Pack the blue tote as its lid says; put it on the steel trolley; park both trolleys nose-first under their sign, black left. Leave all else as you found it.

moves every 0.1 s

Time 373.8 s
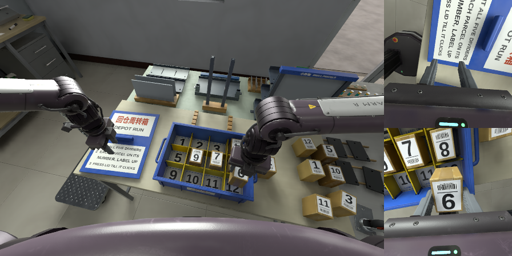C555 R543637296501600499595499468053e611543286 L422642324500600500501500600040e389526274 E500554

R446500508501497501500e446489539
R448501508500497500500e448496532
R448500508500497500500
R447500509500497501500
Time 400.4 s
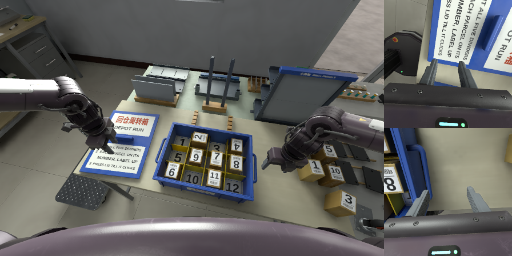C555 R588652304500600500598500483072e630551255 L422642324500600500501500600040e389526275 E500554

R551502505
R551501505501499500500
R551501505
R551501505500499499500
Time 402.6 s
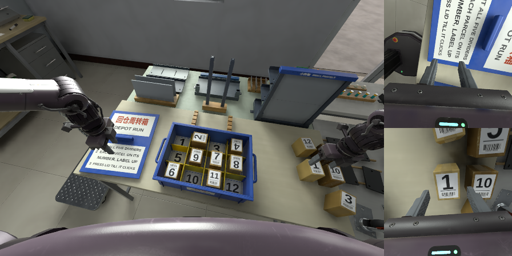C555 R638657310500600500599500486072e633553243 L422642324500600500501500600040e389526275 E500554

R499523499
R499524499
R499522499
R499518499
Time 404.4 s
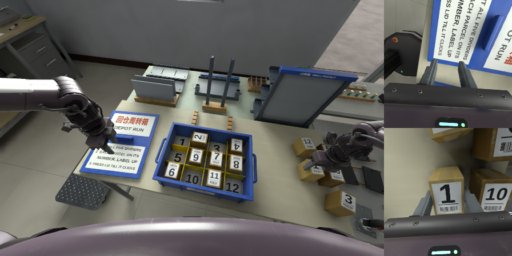C555 R638668309500600500599500486055e632555249 L422642324500600500501500600040e389526275 E500554

R495475500
R480469504
R466469509500501500500
R457472511
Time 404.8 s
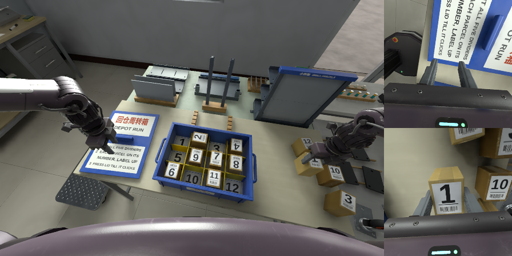C555 R627656313500600501599500485055e632554245 L422642324500600500501500600040e388526275 E500554

R454475512
R453476513e495492520 Le501501502
R453476512499501500500
R454476512
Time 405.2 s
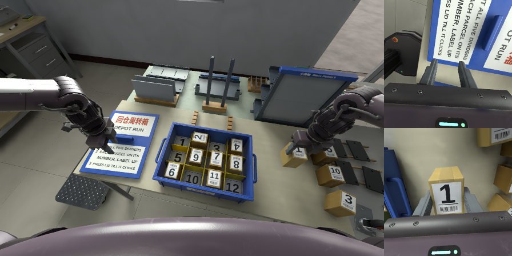C555 R607645319501600500599499484055e631551252 L422642324500600500501500600040e389526275 E500554

R453478511
R452479512
R452483513501501500500
R450490513e481487536
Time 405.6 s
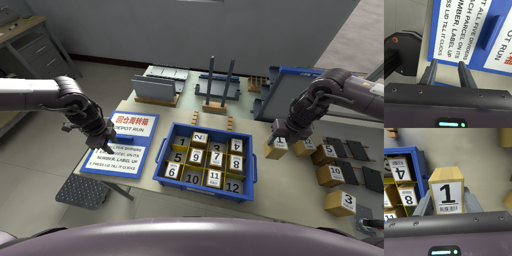C555 R586637325501600501598499483055e626548264 L422642324500600500501500600040e389526274 E500554

R449495513500501501500e475484540
R450497513
R449500513
R449501513e465492538
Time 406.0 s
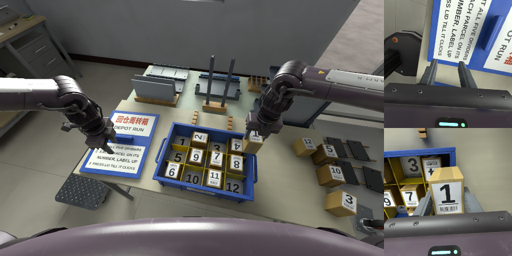C555 R563637331500600500598500482055e615543281 L422642324500600500501500600040e389526274 E500554

R450500513500501500500e463490535
R450499513e461495532
R449500513
R450500513
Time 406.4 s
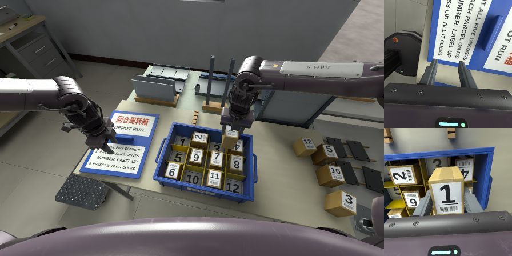C555 R541637337501600500598499481055e599541295 L422642324500600500501500600040e389526274 E500554

R450500513501501501500
R450500513e452499520
R450500513e447495517
R451500513500500500500e448499513
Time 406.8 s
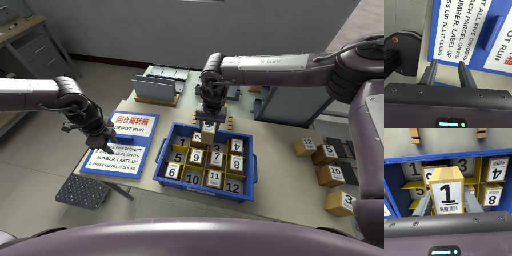C555 R518638344500600500598500480055e578541304 L422642324500600500501500600040e389526274 E500554

R451500513500501500500
R451500513
R452500513
R461499510
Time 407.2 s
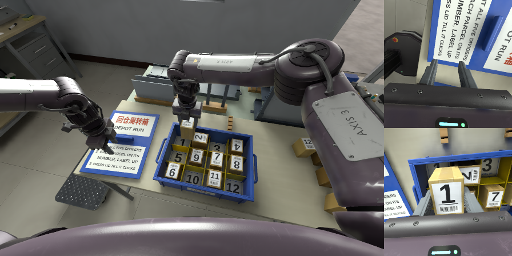C555 R497638350501600499598499479055e555544307 L422643323500600500501500600040e389526274 E500554

R473499506501501500500
R487499503
hold
hold
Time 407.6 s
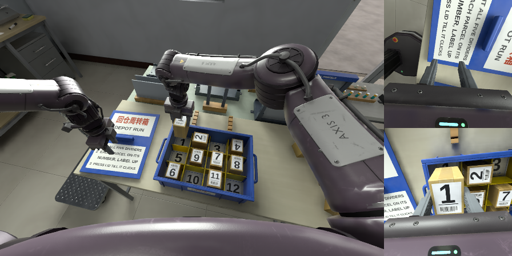C555 R491638352501600500598499478055e546546306 L422642324500600500501500600040e390526274 E500554

R502499499500500501500
R501501498
R502512498
R503525497
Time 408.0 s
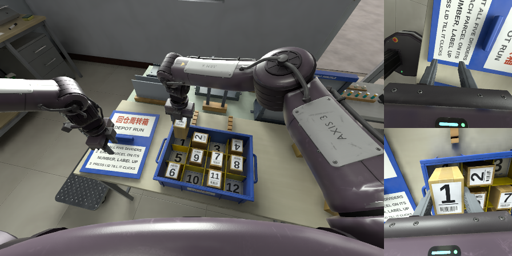C555 R492642352500600500598500478055e546547306 L422642324500600500501500600040e390526274 E500554

R502537497
R502544498
R502544499
R501539499
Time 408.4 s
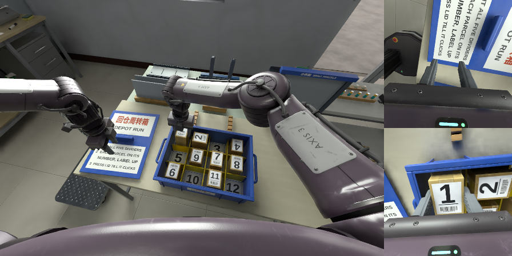C555 R492662352500600500598500478055e542559305 L422642324500600500501500600040e389526274 E500554

R501527498
R501516498500499501510
R502507498500499501509
hold
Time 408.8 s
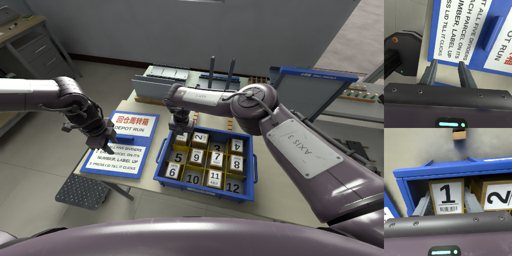C555 R492668352499600500598501479055e539564304 L422642324500600500501500600040e390526274 E500554

R502501498
hold
hold
hold
hold
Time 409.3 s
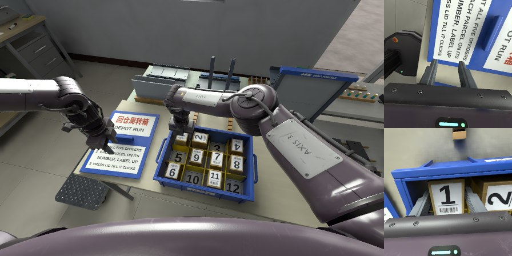C555 R492668351499600500598500479064e539565303 L422642324500600500501500600040e390526274 E500554

hold
hold
R503498498
R504498498
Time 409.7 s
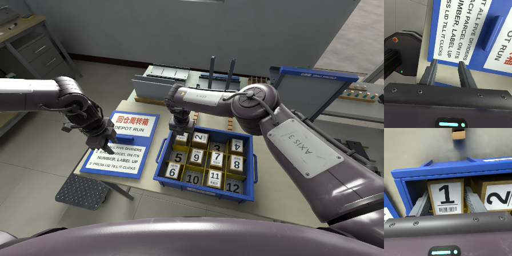C555 R492668352499600500598500479064e539565303 L422642324500600500501500600040e390526274 E500554

hold
hold
R501487498
R503473498
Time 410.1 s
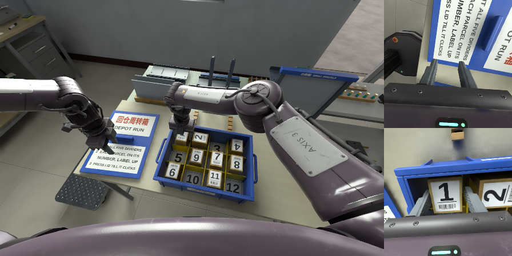C555 R492664351499600500598501479064e541563304 L422643324500600500501500600040e390526274 E500554

R510462498
R520458496500499500503e527469507
R536470496500498500500
R549487495500497500500
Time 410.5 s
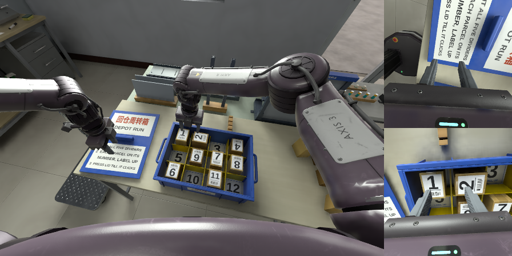C555 R504650351500600500598500481064e555550307 L422642324500600500501500600040e390526274 E500554

R554497495
R555501495500498500500
R554502495499498500500
R554501495499498500500
